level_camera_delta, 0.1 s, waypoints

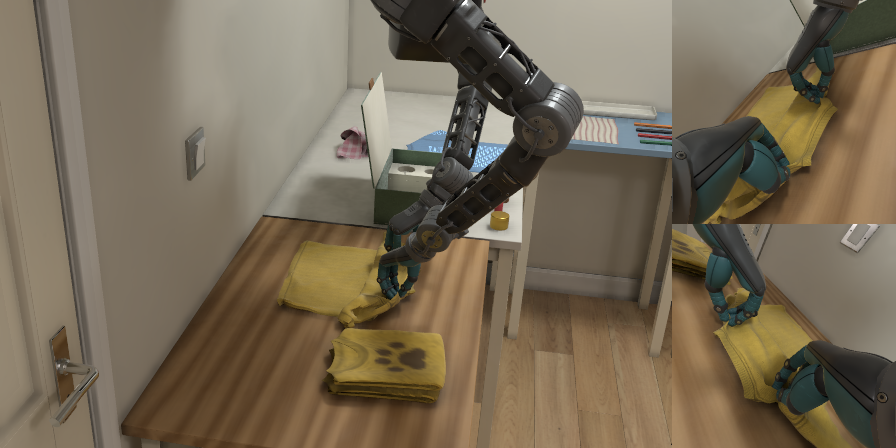R 177 940 1751, -5 100 -1, -96 -5 -28, 0, tips 17 48 121, 27 54 124, 3 56 124, -12 53 121. L 159 937 1589, 2 100 -1, 70 -2 -72, 0, tips 14 -46 121, 17 -59 125, 4 -57 124, -12 -53 121. Base. Camera 965, 1 44 90, 100 -2 0

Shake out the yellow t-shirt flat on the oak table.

R509474500501489496500t503526484i493483492m501490496r500499500 L508474498500501499500t506474485i503523490m501507496r500500500 B500500500
